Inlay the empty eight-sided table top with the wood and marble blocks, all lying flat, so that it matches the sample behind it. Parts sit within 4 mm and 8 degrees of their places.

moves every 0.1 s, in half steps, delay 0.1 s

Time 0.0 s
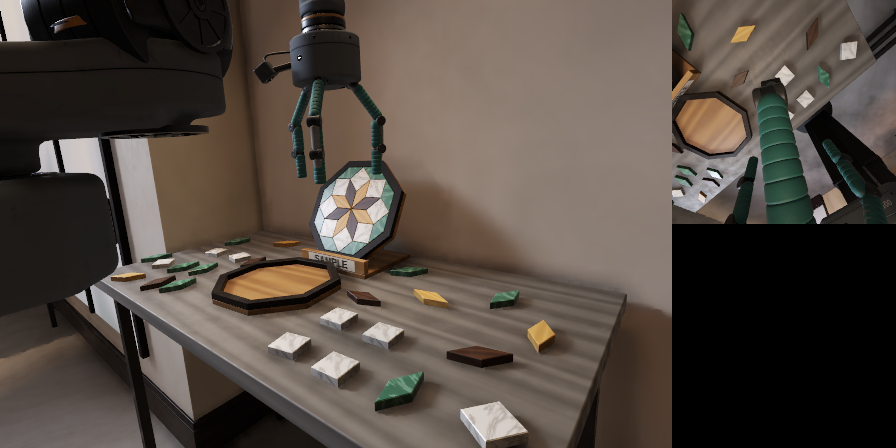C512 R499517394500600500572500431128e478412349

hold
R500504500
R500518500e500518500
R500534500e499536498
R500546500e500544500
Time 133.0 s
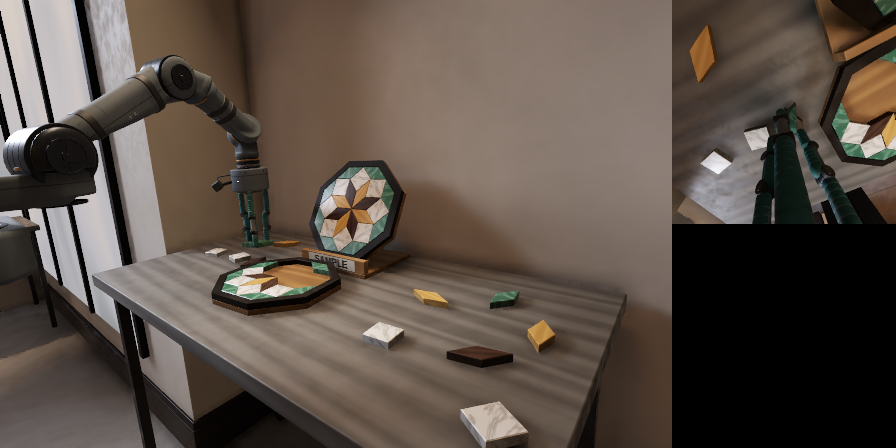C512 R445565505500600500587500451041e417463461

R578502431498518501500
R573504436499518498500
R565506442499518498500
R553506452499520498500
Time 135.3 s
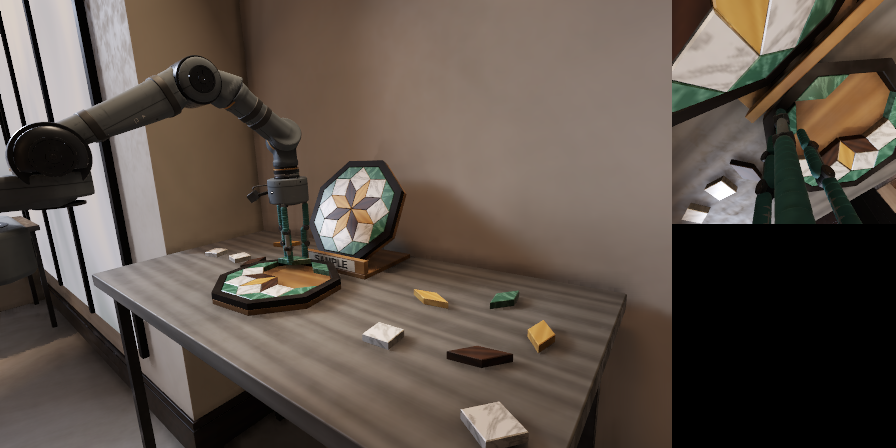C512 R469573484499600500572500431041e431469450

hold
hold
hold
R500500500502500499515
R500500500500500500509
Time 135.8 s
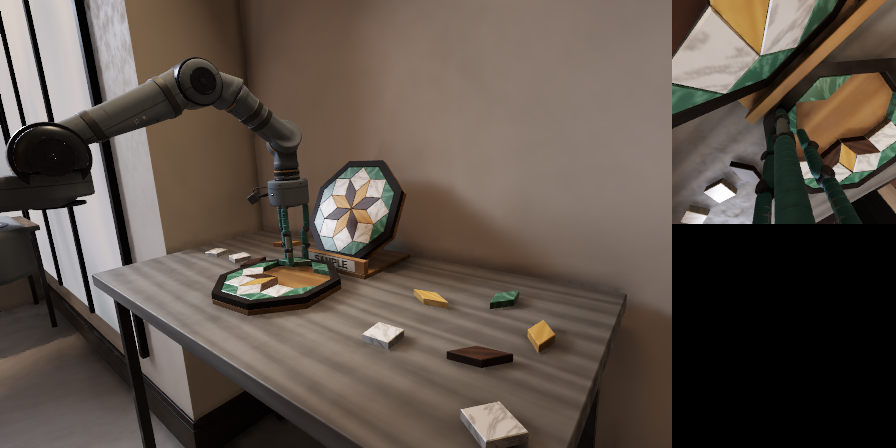C512 R469573484500600500572500431041e431469450

hold
hold
hold
hold
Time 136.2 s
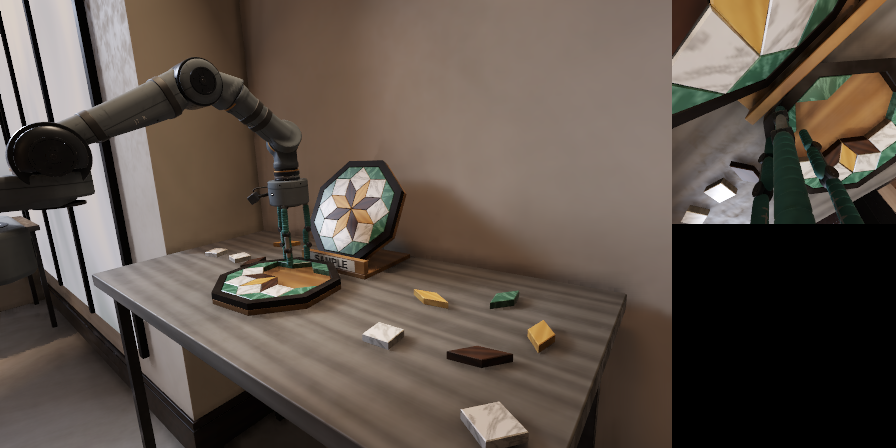C512 R469573484499600500572500431051e432469450

R500488500
R496476497
R491468491
R487468486
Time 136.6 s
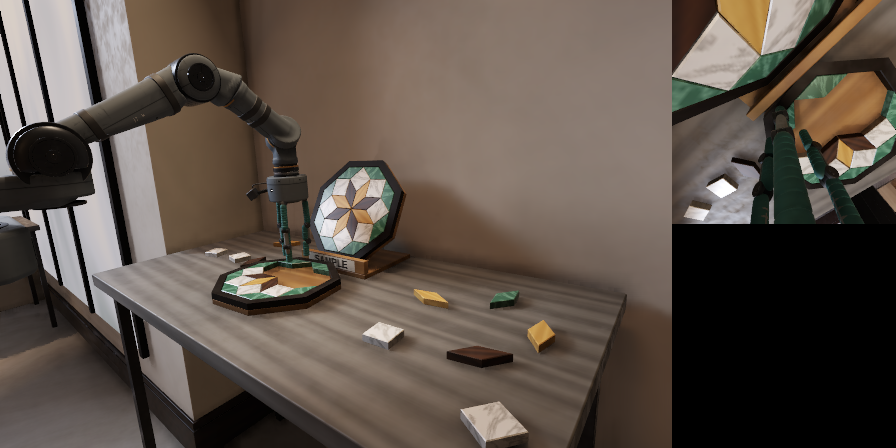C512 R468569483500600500572500431051e430466449

R490480489
R496494495500500500500
hold
hold
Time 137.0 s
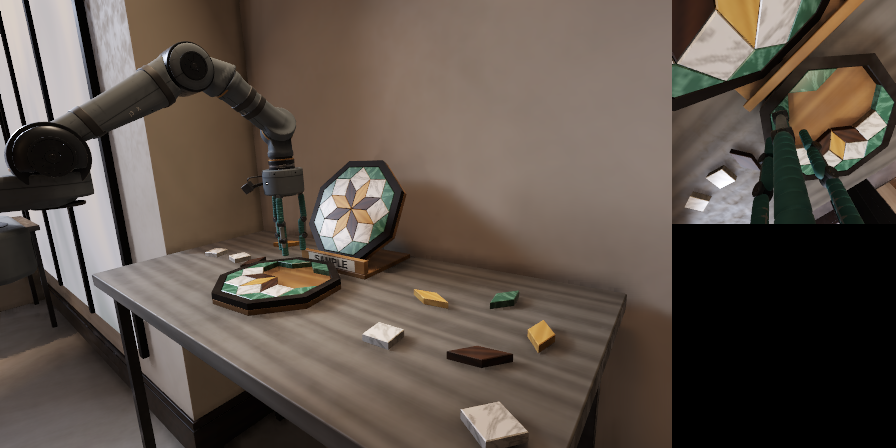C512 R467566482500600500572500431051e429463447

R492490506500502500521
R481478516500506500500
R463478533500514500500
R447484546500524500500
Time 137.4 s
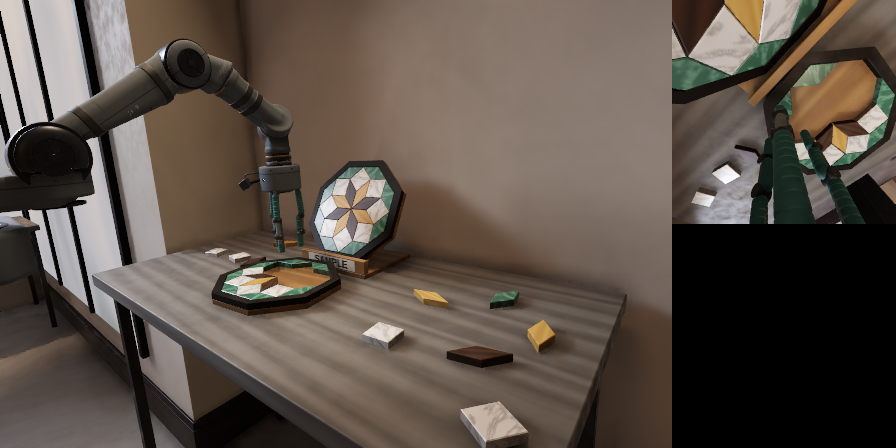C512 R463563485500600500568500427062e426460449

R434490556500528500500
R429494561500530500500
R424500563498530501500
R425502565500530500500
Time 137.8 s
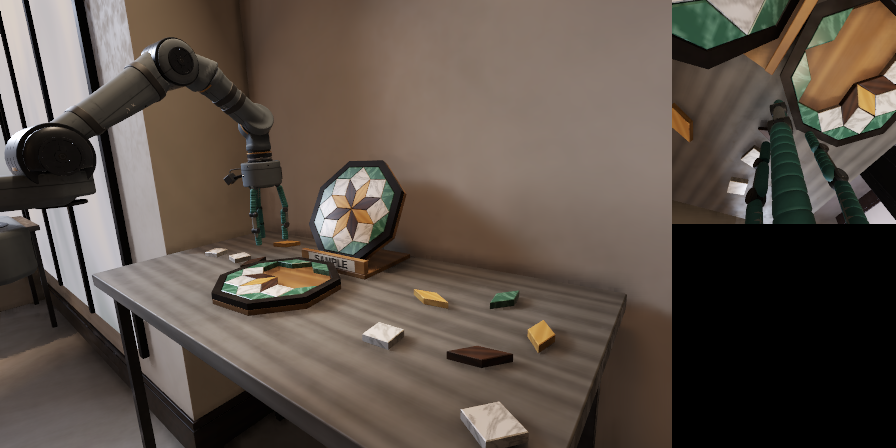C512 R448561498500600500550500414072e416458458

R427506564501528502500
R428512562501528502500
R432518557500530500500
R438524552500530500500
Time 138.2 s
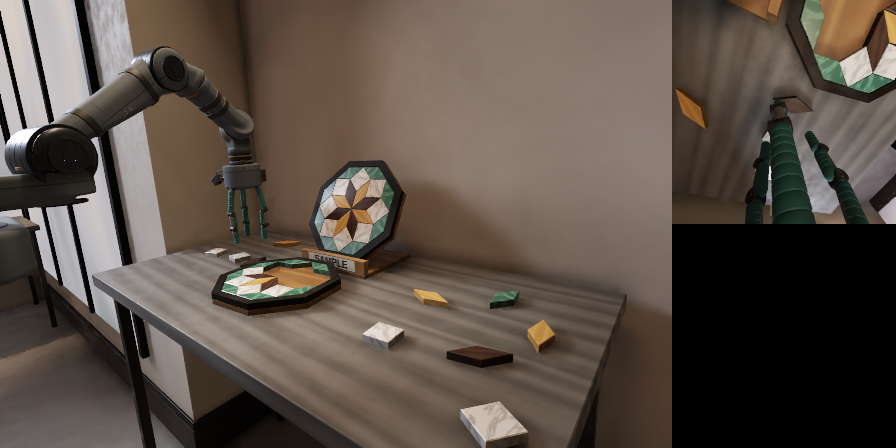C512 R432564512500600499530499404072e407460468

R458530538502528499500e482524527
R476534523503528501500e494524516
R491528509503522501500
R497518504501512502500
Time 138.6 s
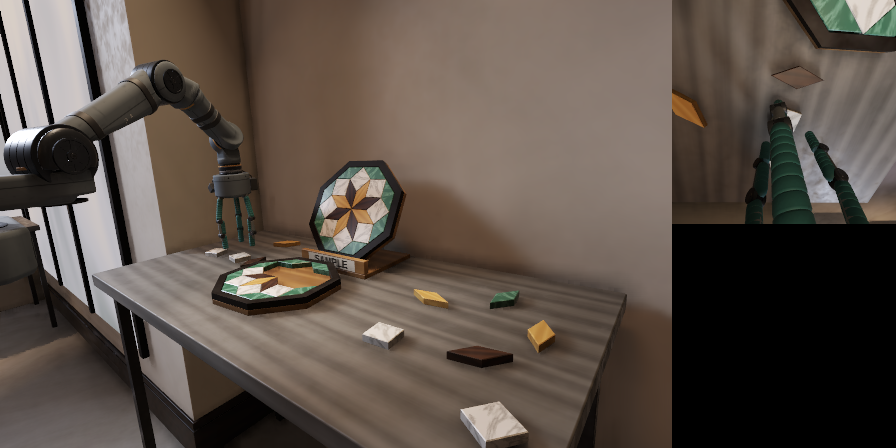C512 R426571517500600500510500400072e404465472

R498508501500504500500
hold
hold
hold
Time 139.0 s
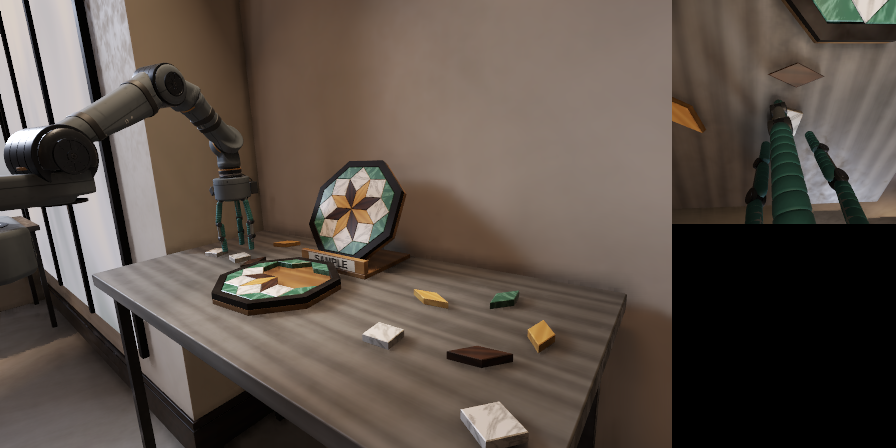C512 R425572517500600500508500400072e404465473

hold
R502514499
R503526496
R504528498
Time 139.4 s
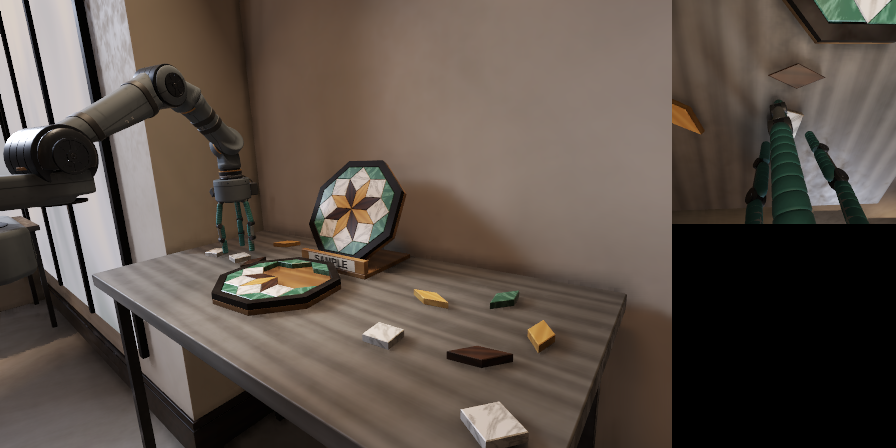C512 R426574517500600500508500400072e405467473

R500522500
hold
R498502501
R500500500
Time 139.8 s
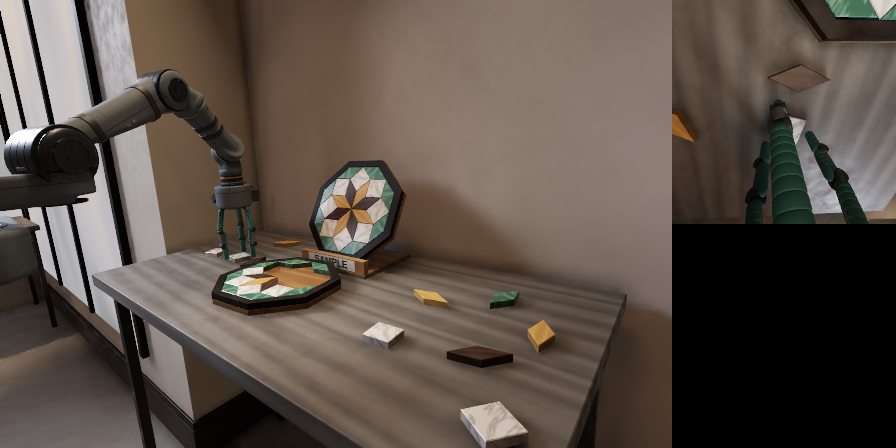C512 R426577517500600500508500400072e405468474

hold
R500500500500500500483
R500502500
hold
hold
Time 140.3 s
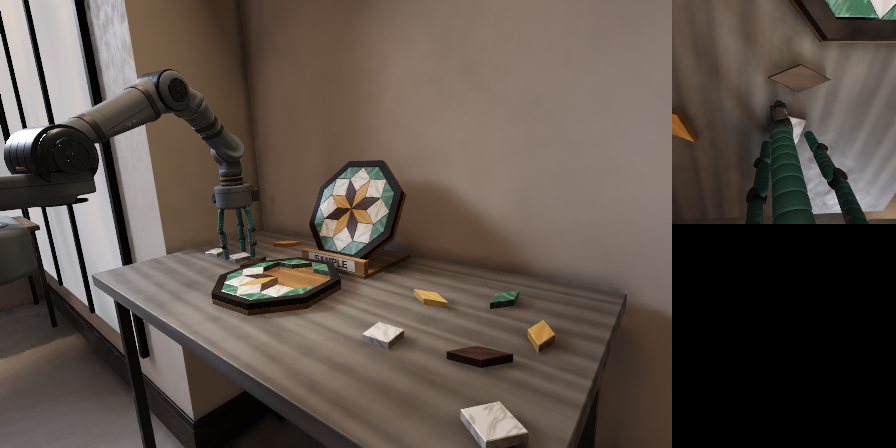C512 R426578517500600500508500400063e405468474

hold
hold
hold
R503486496
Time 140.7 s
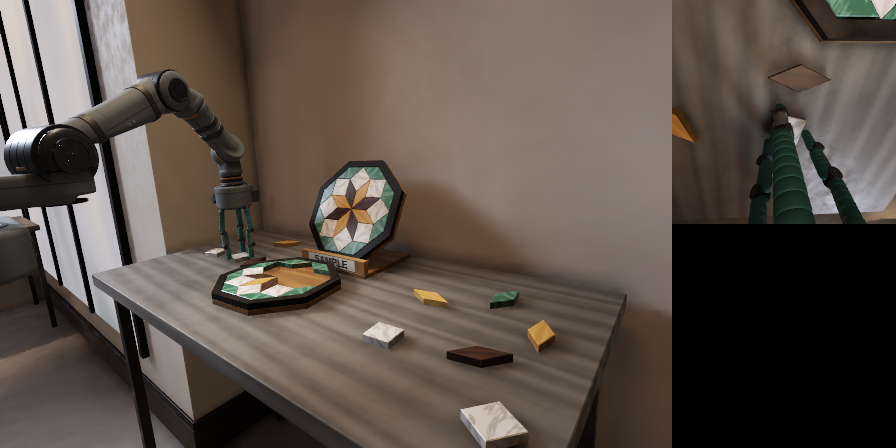C512 R426578517500600500508500400058e405468474

R507470492500498500500
R520460477500494500500
R534460459500490500500
R549466445501488502500
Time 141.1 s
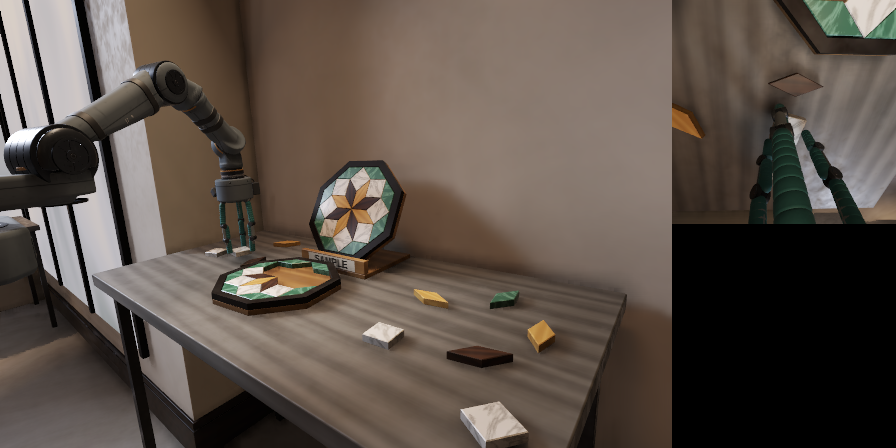C512 R430570512501600500512500401058e407463469

R557476435499486503500
R560486431498486501500
R562490430500488500500
R562494430500488500500
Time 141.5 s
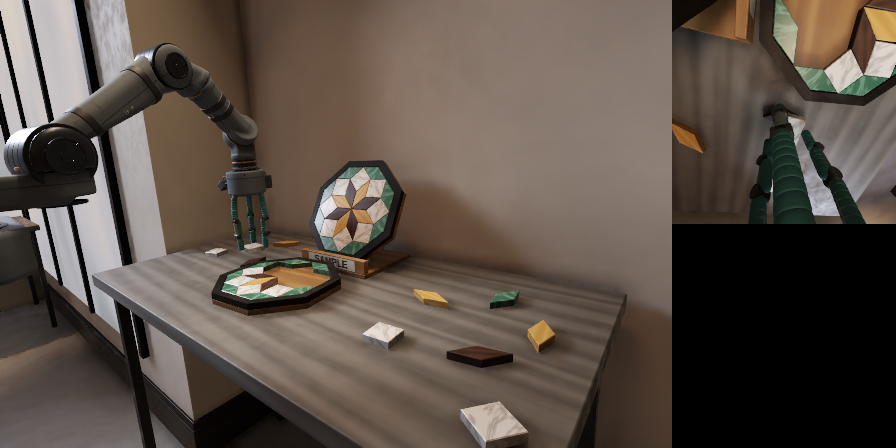C512 R443566498500600501523501403058e415458458

R562498430498488501500
R557502435497488499500
R551504440499488498500
R541508451499488498500
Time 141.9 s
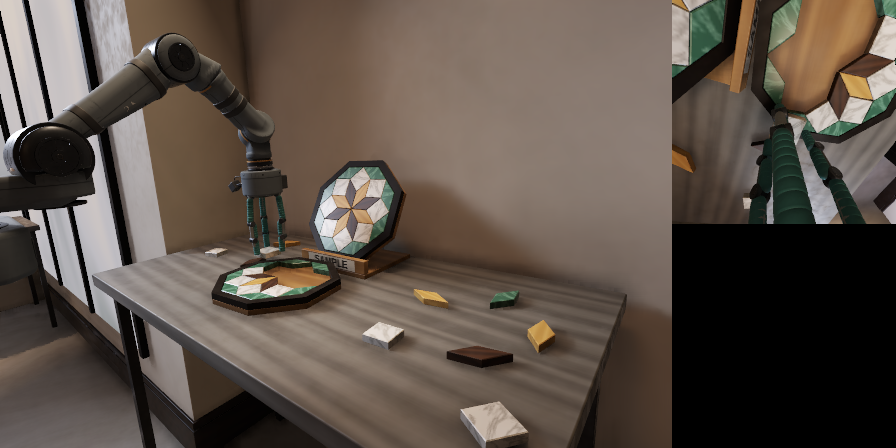C512 R455567484500600500532500405058e423457449

R531510463500488500500
R517512481500490500500
R509510491500494500500
hold
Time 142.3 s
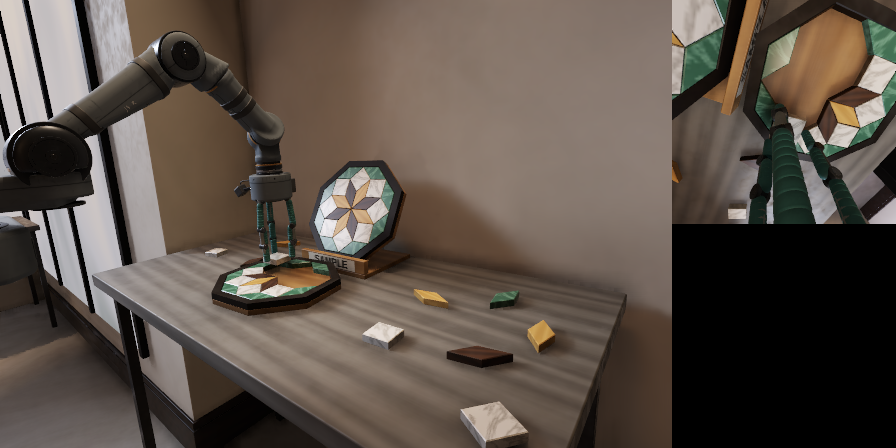C512 R460569478499600500538501408058e426459446

hold
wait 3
R500506500500498500500
R501510497
R501512497
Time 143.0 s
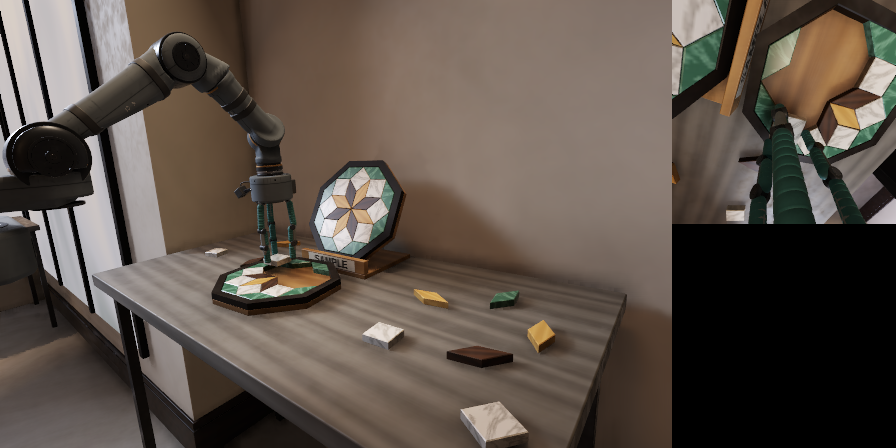C512 R460570478499600500539500408058e427460446

R500510500
R499508503
R499508503
R499508503
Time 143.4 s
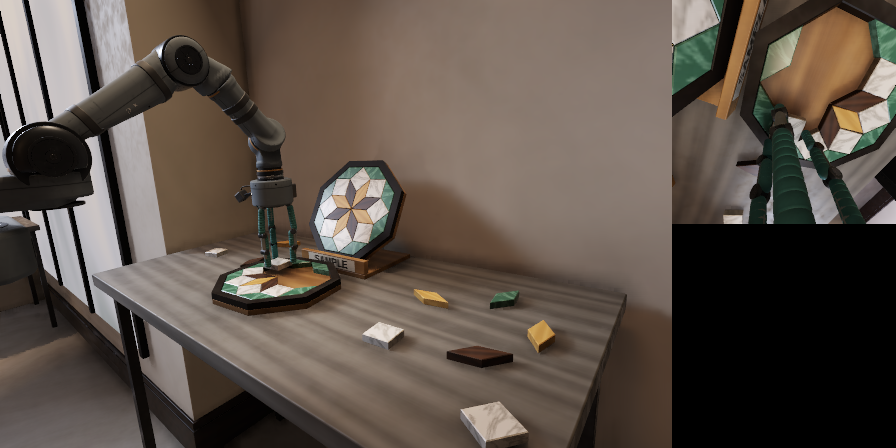C512 R460572478499600500539500408058e427461447

R499506503
hold
hold
R500500500
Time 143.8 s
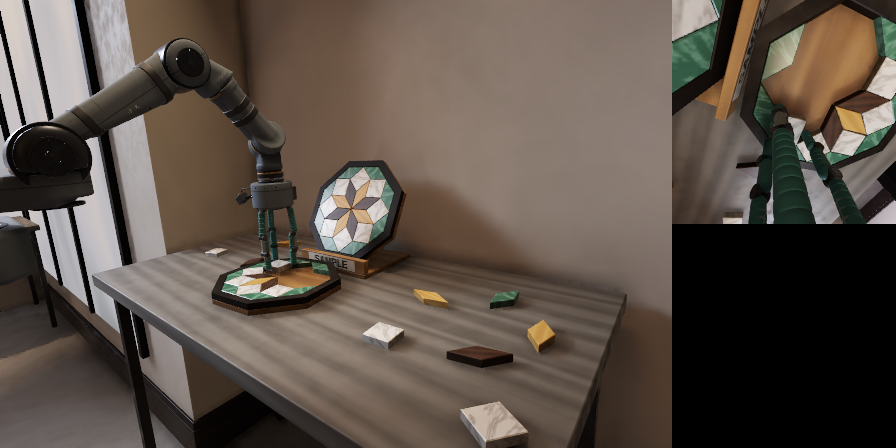C512 R460573478500600500539500408058e427461447

hold
R500500500500500500515
R500500500500500500508
hold
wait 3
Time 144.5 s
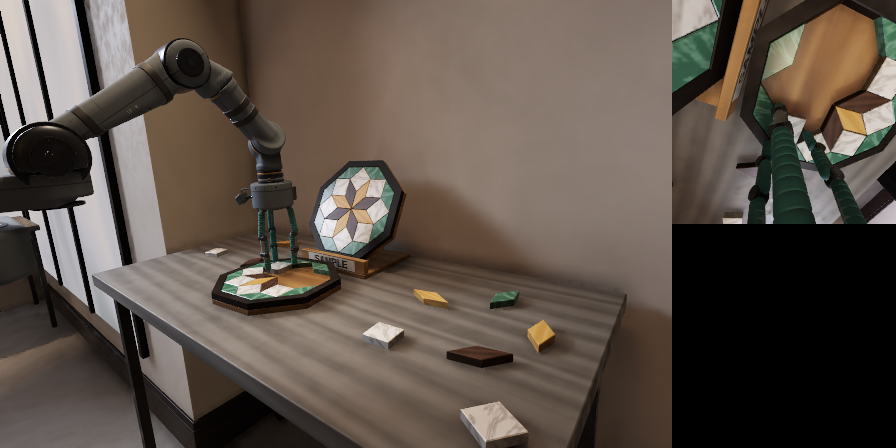C512 R460573478500600500539500408066e427461447

hold
hold
R492488506500500500505
R482476518
R466474534500496500500
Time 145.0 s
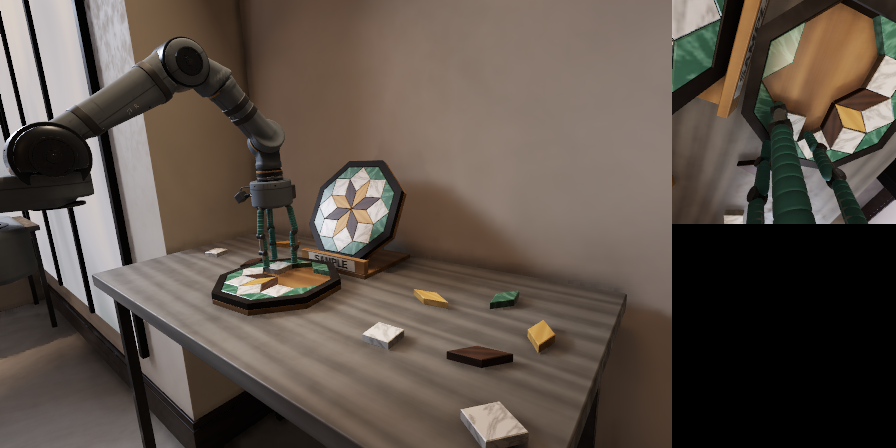C512 R458571480500600501539501408071e426460447

R450480549
R437486562500496500500
R432488571500494500500
R428492572500494500500
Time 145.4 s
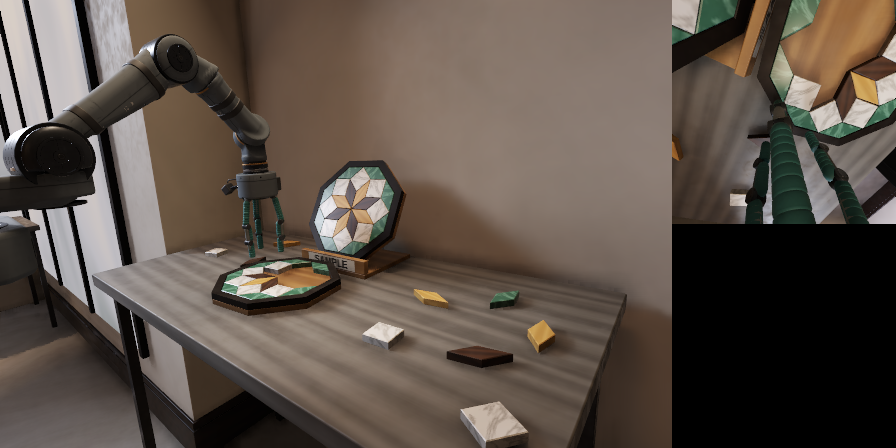C512 R445567493500600501543501410071e417457455

R427496571500496500500
R427498571500496500500
R428498572500494500500
R428498572500494500500
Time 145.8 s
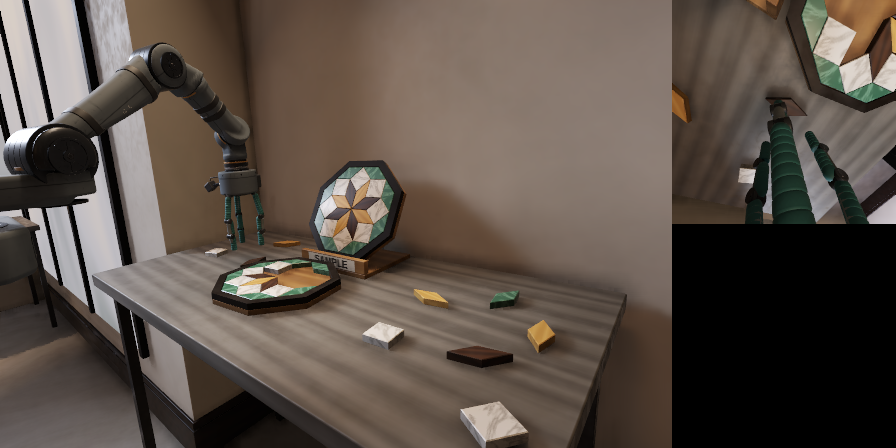C512 R430566508500600500546500411071e407459466

R428500572500494500500
R427504571500496500500
R427506571500496500500
R433508568500494500500
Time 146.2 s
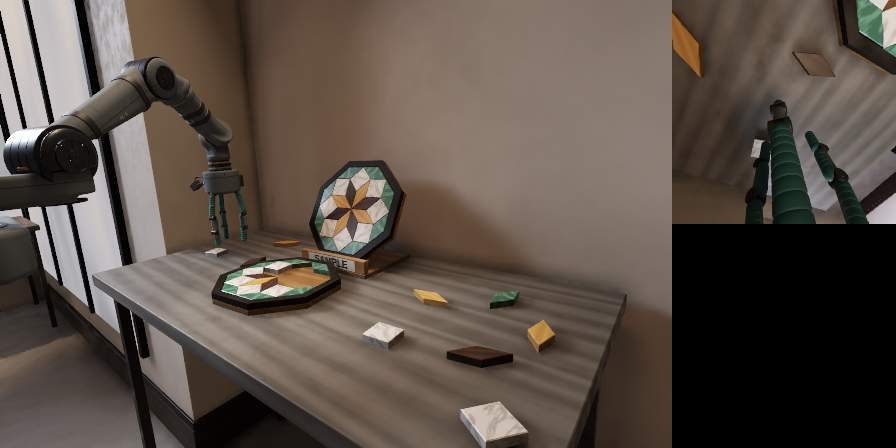C512 R414567524500600499549499413071e396463477

R440510560
R455512549503496501500
R466514536503494501500
R481516520
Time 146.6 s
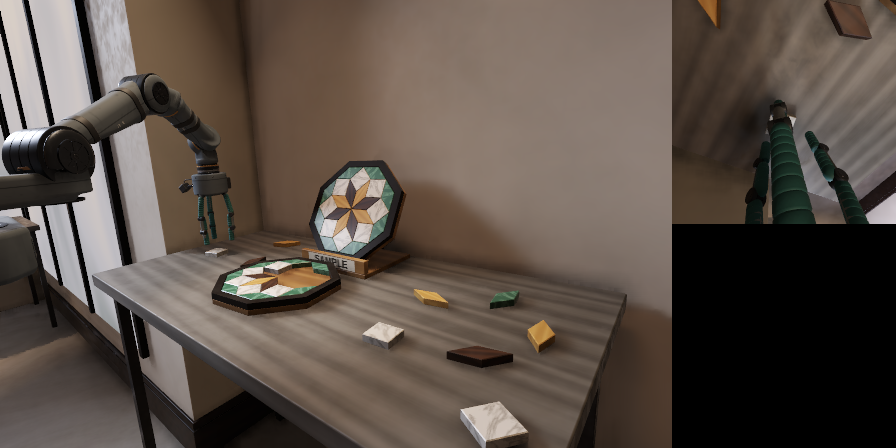C512 R403570535500600499553500415071e389469484

R491514509
hold
hold
R500500500
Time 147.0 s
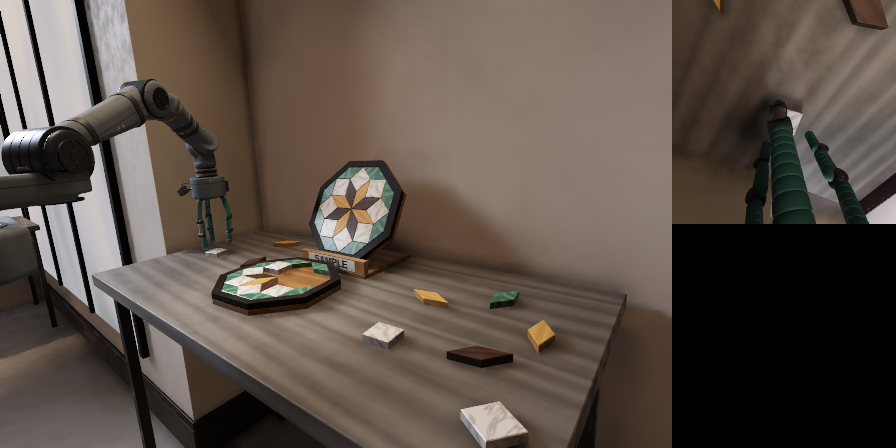C512 R402571536500600500553500415071e389470485

hold
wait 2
R502514499
R503526501
R503528501e507522501
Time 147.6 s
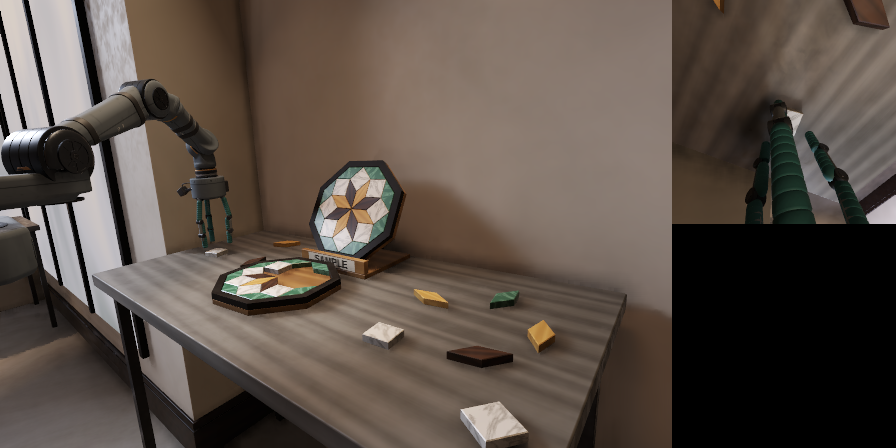C512 R402573536500600500553500415071e389472486

R501522502
R499512498
R498504501
hold
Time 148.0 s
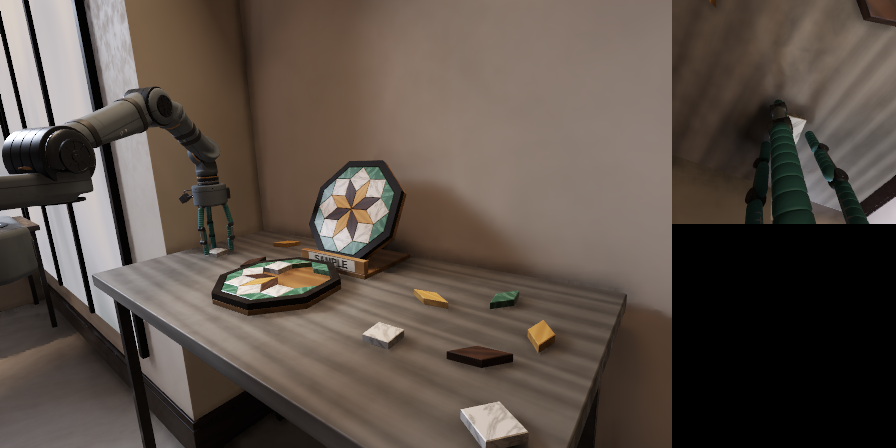C512 R402577536500600500553500415071e390475486

hold
R502500499500500500484
hold
R500502500
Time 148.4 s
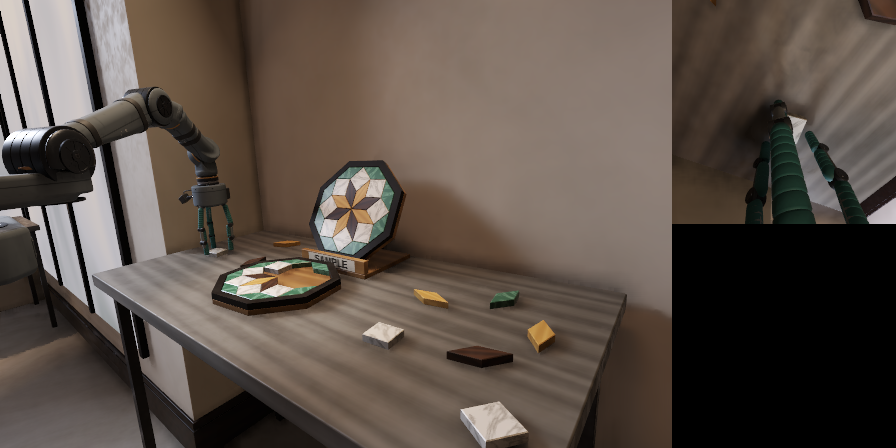C512 R402577536500600500553500415067e390475486

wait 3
R500502500500500500496
hold
hold
R505486496
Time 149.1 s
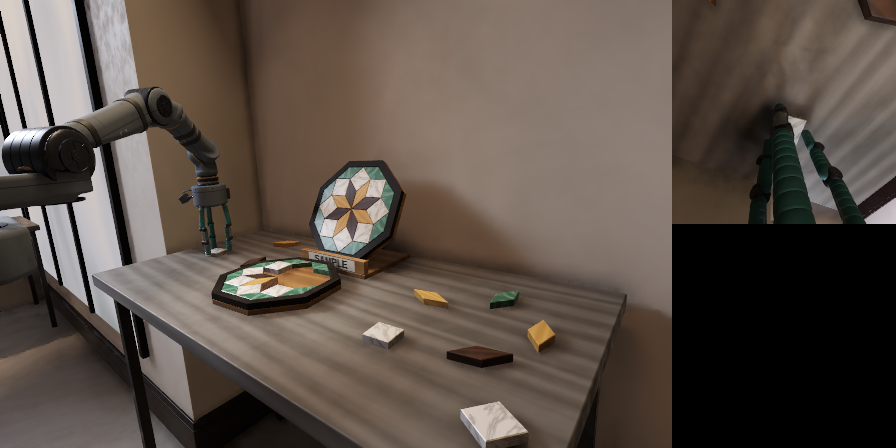C512 R402577536500600500553500415059e390475486

R513470489500498500500
R533462473500492500500
R551466453500486500500
R568472443500482500500
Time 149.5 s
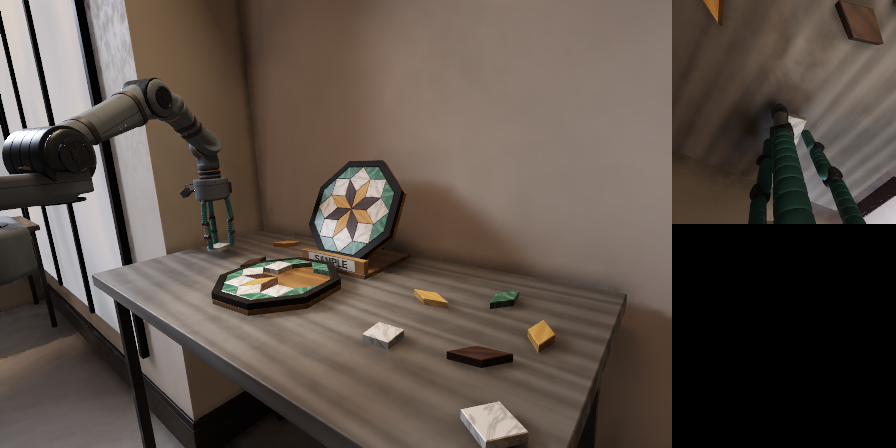C512 R409571531500600501558500418058e394468481

R575480435498482501500
R579486433498484501500
R581490432499484498500
R581492432499482498500
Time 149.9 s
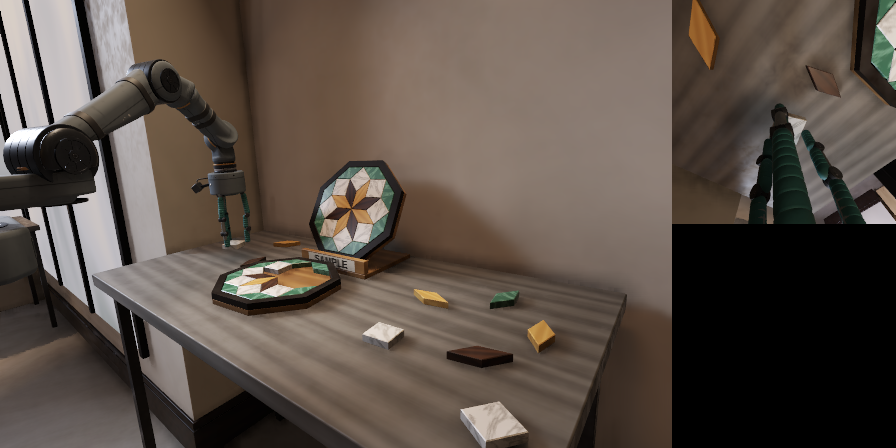C512 R426567516500600501568500427058e404462470

R580494430498482501500
R578496431498484501500
R581498432499484498500
R581498432499484498500
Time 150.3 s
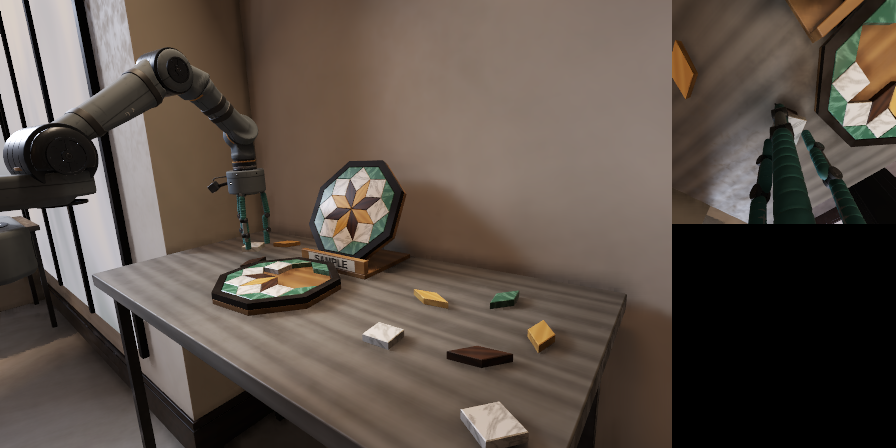C512 R443566501500600500577500437058e415460460

R581498432500484500500
R581500432500484500500
R578502431497482499500
R573504436499482498500
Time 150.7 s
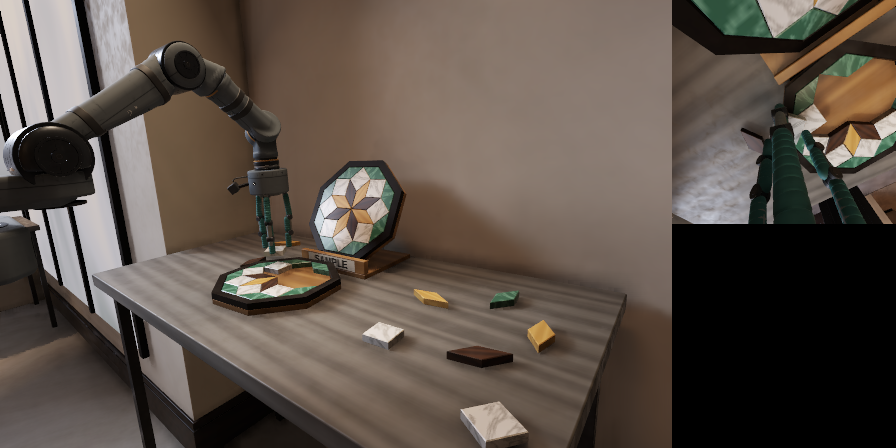C512 R461566486500600500585500447058e425462450

R568506443499484498500
R555506453500484500500
R541508465500484500500
R525510479499488498500
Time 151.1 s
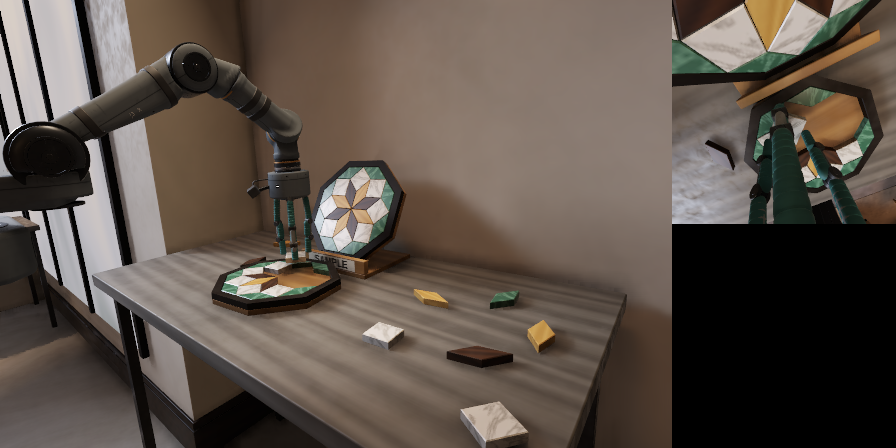C512 R473568476500600500591500459058e433465443

R513510489499492498500
hold
hold
hold
hold
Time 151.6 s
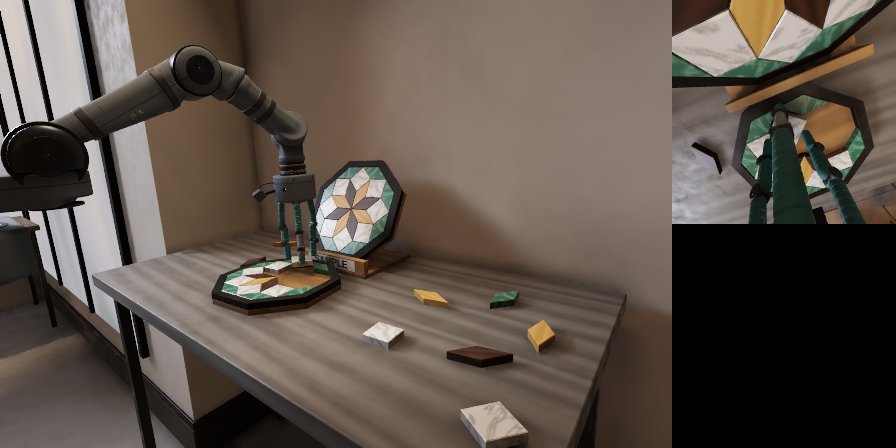C512 R475569474500600500593500462058e434466443

hold
R500504500
R500508500
R500510500
R500510500
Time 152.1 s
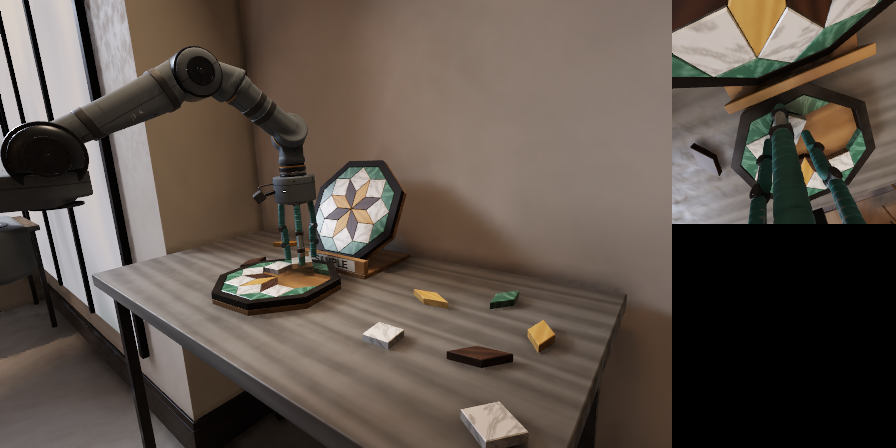C512 R475571474500600500593500462058e434467443

R500510500
R500508500
R501506502
R501506502
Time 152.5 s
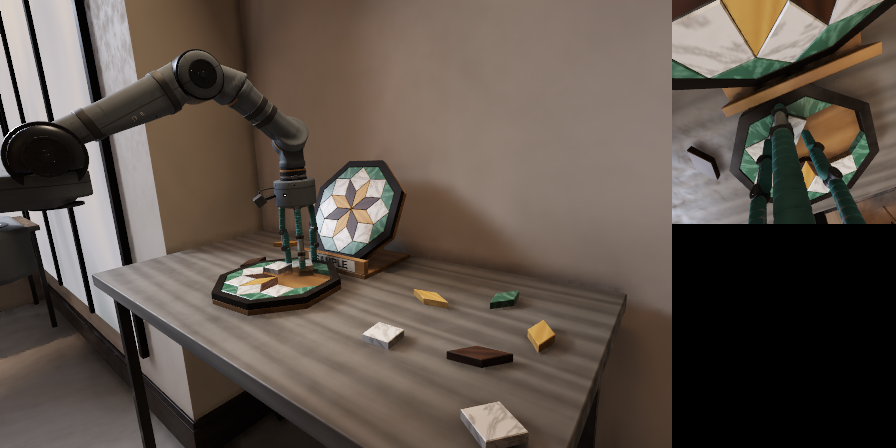C512 R475573475500600500592500462058e435468444

hold
hold
hold
R502500499500500500515
R502500499500500500508
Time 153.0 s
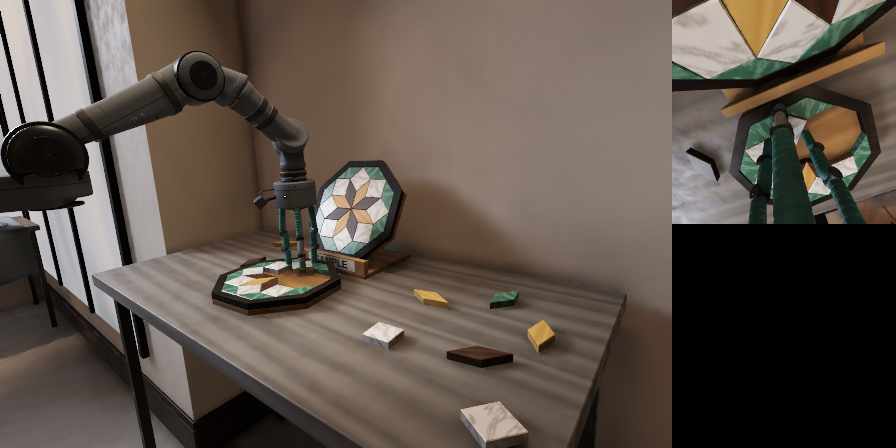C512 R475573475500600500592500462059e435468444

hold
hold
hold
hold
R497482504500500500490
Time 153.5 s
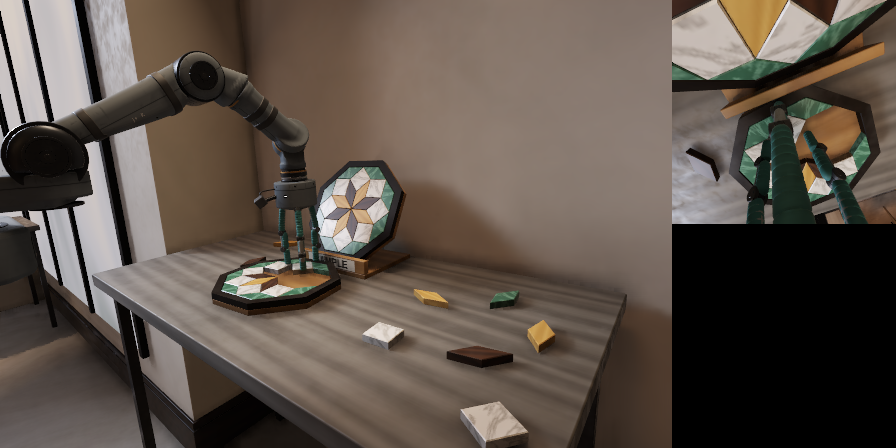C512 R475573475500600500592500462067e435468444

R495464507501502497500
R485452525504504494500
R474450548505508491500
R469458573504510489500
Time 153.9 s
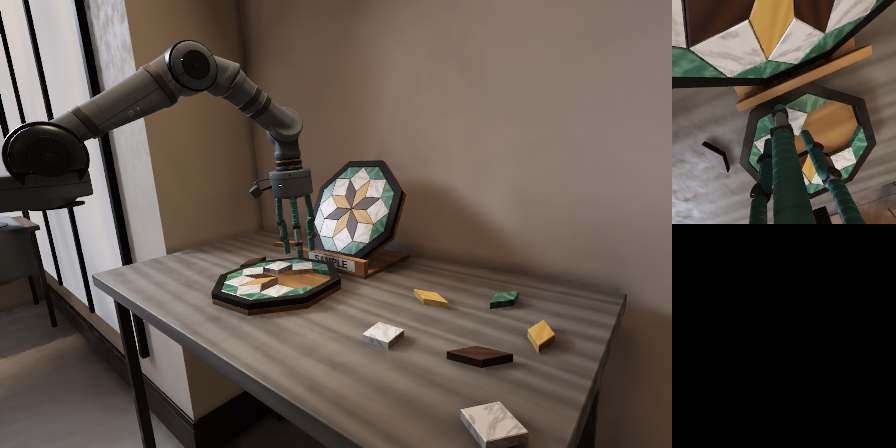C512 R472564480505600503591497459057e429461445

R466470590505510487500
R467482598505508487500
R471486601506508488500
R475492601506510488500
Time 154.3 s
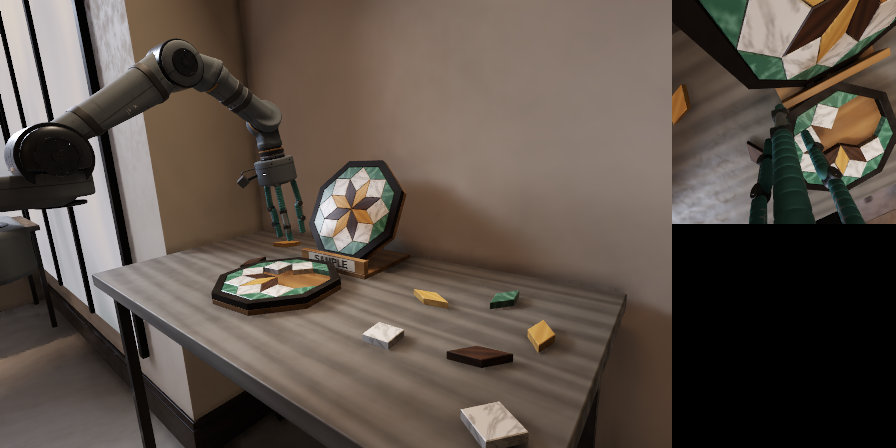C512 R465559501514599505587490452057e420461456

R475498601507510488500
R476502603507508488500
R481504603507508488500
R483508604509510487500
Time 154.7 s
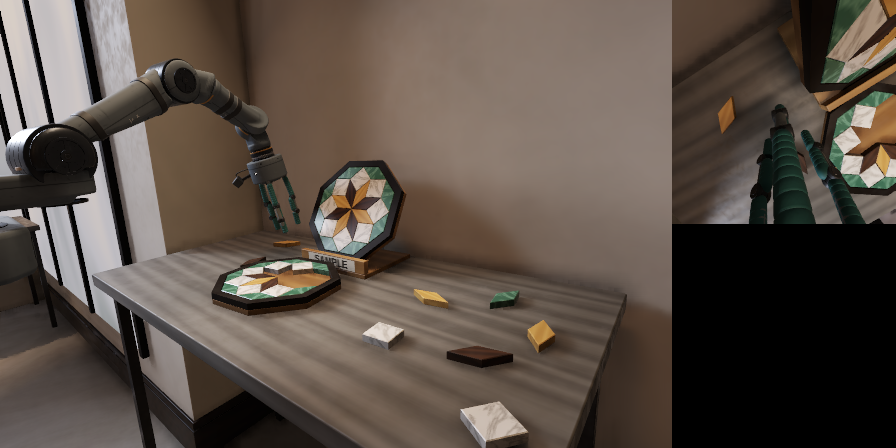C512 R460559523523597508583485446057e413468470

R485514603509508487500
R491520596509508487500
R496526584509508487500
R499532563509508487500
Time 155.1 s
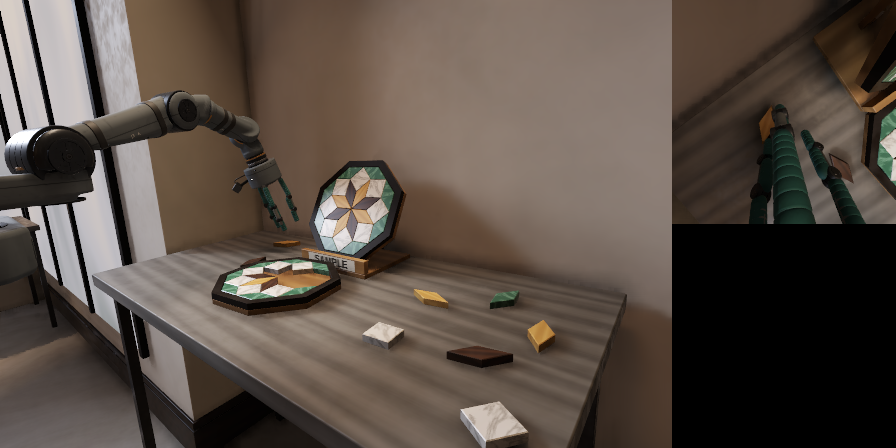C512 R457563543532594512577481439057e406483484

R504536540509508487500
R506528522508506489500
R504518509
hold
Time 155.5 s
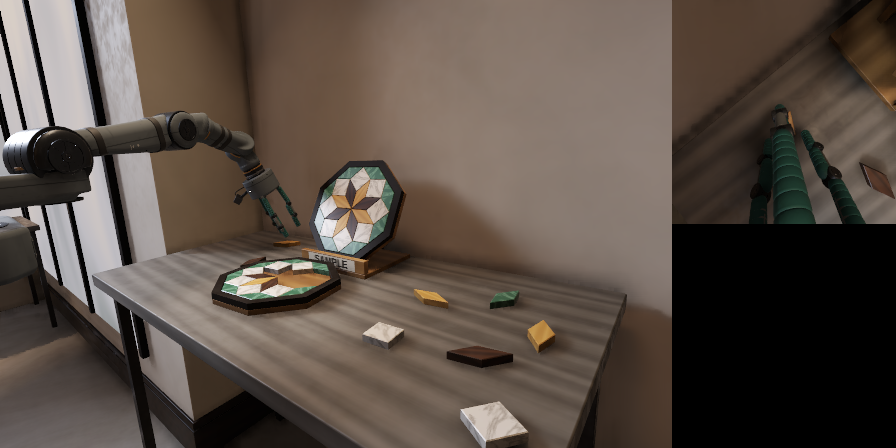C512 R458569549539591514573479435057e403489487

R501502502502500499500
hold
hold
hold
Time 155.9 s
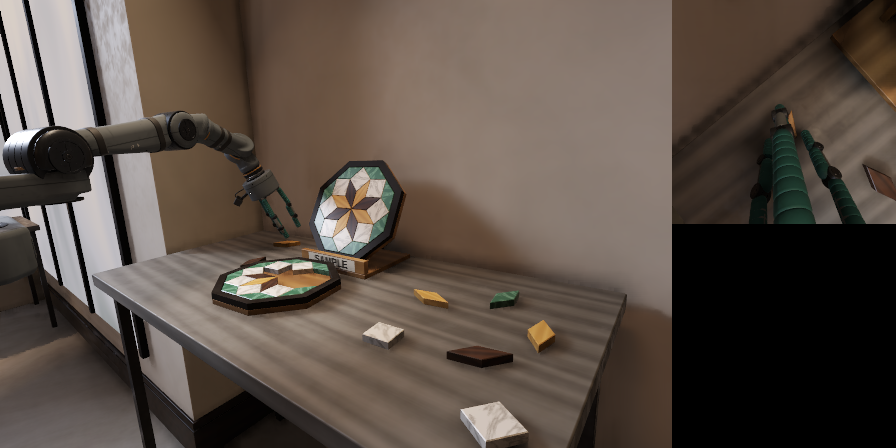C512 R458570549539591515573479435057e403489487

hold
R503522496
R505540496
R504538498
R503522501
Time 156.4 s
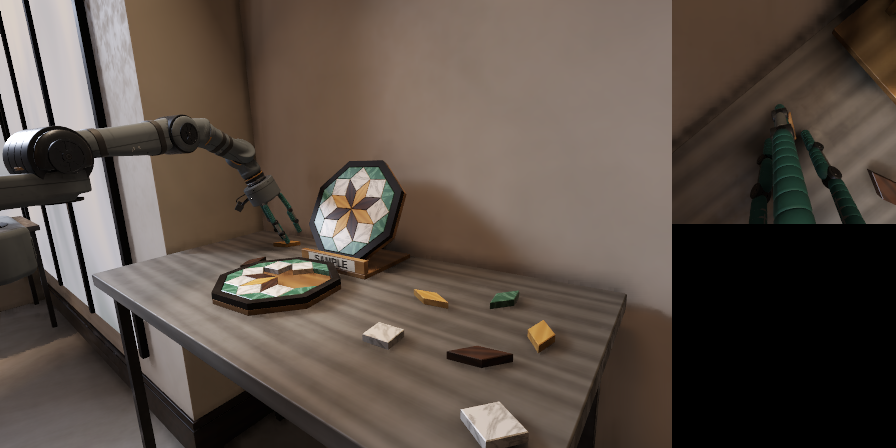C512 R458576549539591515573479435057e404493487

R500510500
R500502500
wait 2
R500502500500500500483
hold
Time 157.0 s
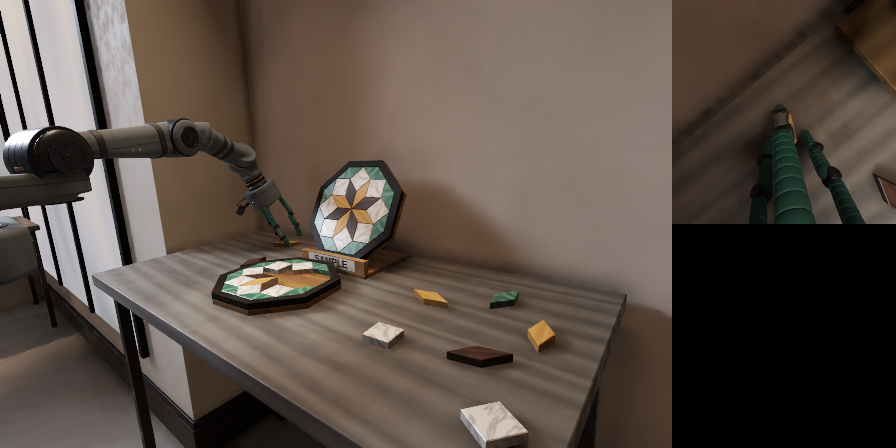C512 R458577549539591515573479435057e404494487

hold
hold
hold
hold
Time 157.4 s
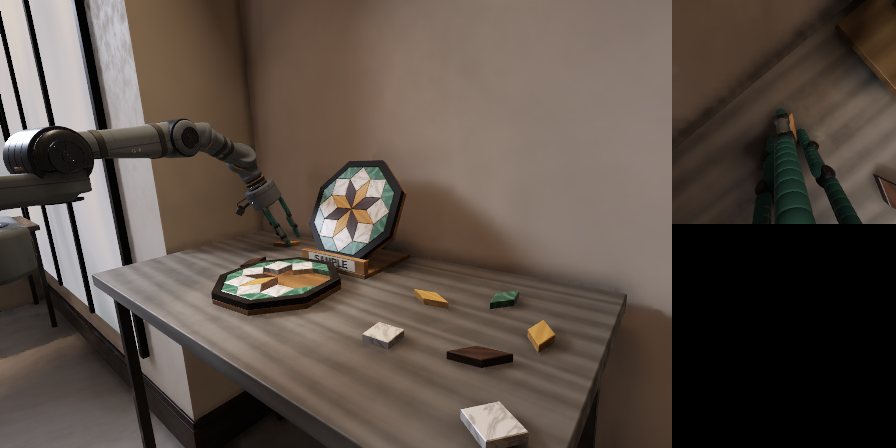C512 R458577549539591515573479435042e404494487

hold
R500500500500500500497
hold
hold
R496498495e503500496
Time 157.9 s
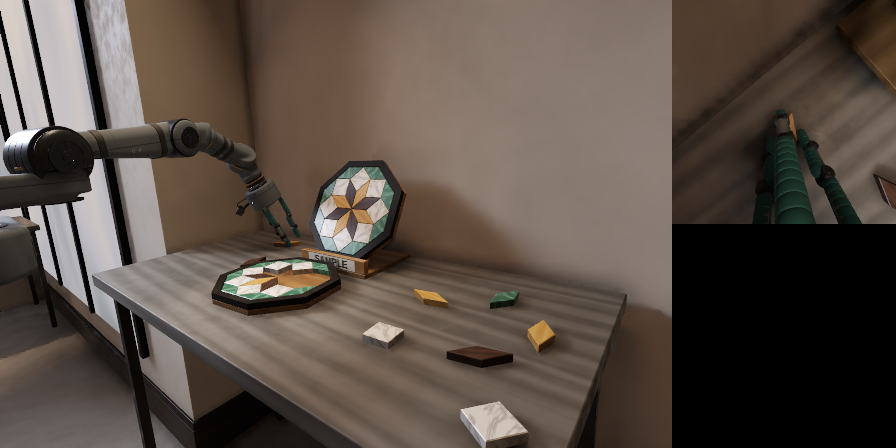C512 R458577549539591515573479435041e404494487

R488498488498500501500e503486492
R478498473495500509500
R469500459494500516500
R466506452494500512500
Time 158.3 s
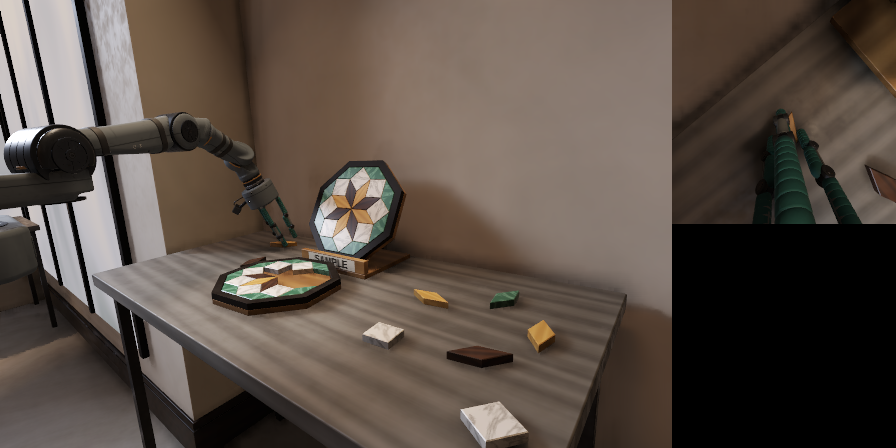C512 R454577543534593513574482435041e405488484

R464502453
R461500452499500503500
R464498453
R469500459
